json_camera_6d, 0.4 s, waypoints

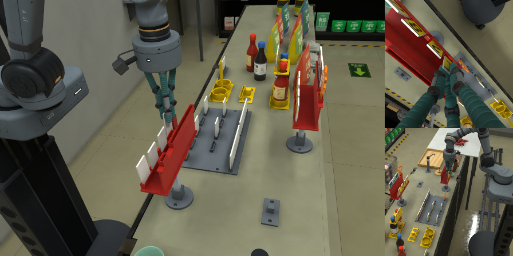R -60 -33 746, 8 79 60, -95 -11 28, 8. Base. Camera 649, -9 -80 -60
{"arm": {"position": [-0.060, -0.033, 0.746], "rotation": [-0.288, 0.597, -0.749, -0.954, -0.112, 0.277], "gripper": 0.008}, "base": [0.000, 0.000, 0.000]}

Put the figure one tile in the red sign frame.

{"arm": {"position": [-0.059, -0.024, 0.754], "rotation": [-0.296, 0.591, -0.751, -0.951, -0.112, 0.287], "gripper": 0.000}, "base": [0.000, 0.000, 0.000]}
